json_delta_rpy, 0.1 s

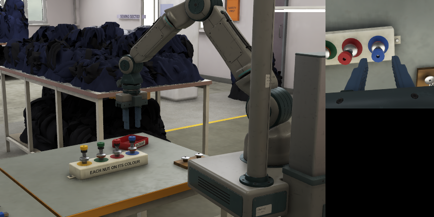R 526 245 967, -1 0 -100, 18 -98 0, 38. Base. Camera -987 896 1373, 87 -45 -21, -46 -89 0

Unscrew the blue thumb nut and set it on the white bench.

{"arm": {"position": {"x": -2.0, "y": 1.7, "z": -4.2}, "rotation": {"roll": 0.0, "pitch": 0.0, "yaw": -0.2}}}
